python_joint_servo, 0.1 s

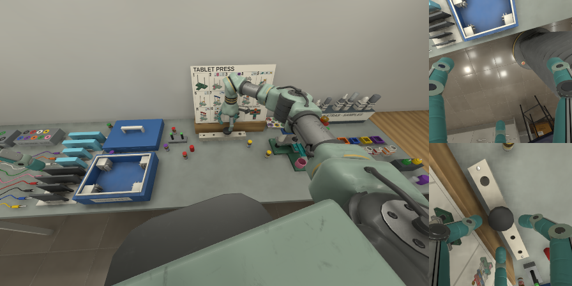R joints 77 29 -85 54 -128 98 64, 631 -281 120, 0 0 -100, -35 94 0, 63, tips 0 -39 146, 34 19 146, -34 20 146. L joints 131 67 -95 122 -111 139 -83, 328 330 451, 0 0 -100, 0 -100 0, 142, tips 0 82 147, 71 -41 147, -71 -41 147. Torso joints 471. Base. Camera 99 -23 681, 59 -20 -78, -31 -95 0
right.servo_j([1.342, 0.511, -1.490, 0.937, -2.235, 1.712, 1.122])
right.gripper.move(0.063)
right.move_thumb(0.000, -0.039, 0.146)
right.move_index(0.034, 0.019, 0.146)
right.move_middle(-0.034, 0.020, 0.146)
left.servo_j([2.290, 1.167, -1.663, 2.135, -1.938, 2.419, -1.447])
left.gripper.move(0.142)
left.move_thumb(0.000, 0.082, 0.147)
left.move_index(0.071, -0.041, 0.147)
left.move_middle(-0.071, -0.041, 0.147)
torso.move(0.471)
base.move(0.000, 0.000, 0.000)

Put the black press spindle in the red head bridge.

right.servo_j([1.330, 0.507, -1.488, 0.931, -2.236, 1.700, 1.126])
right.move_thumb(0.000, -0.040, 0.146)
